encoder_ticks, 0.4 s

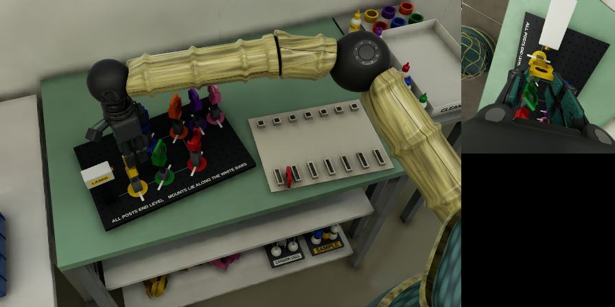R joints 115 -1 76 72 118 86 -20, 755 253 973, 1 -1 -100, 100 -2 1, 40. Torso joints 460. Camera 82 354 1849, 51 -27 -81, -49 -87 -1
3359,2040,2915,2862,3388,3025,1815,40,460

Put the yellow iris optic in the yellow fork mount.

3354,2041,2911,2868,3384,3018,1818,37,460
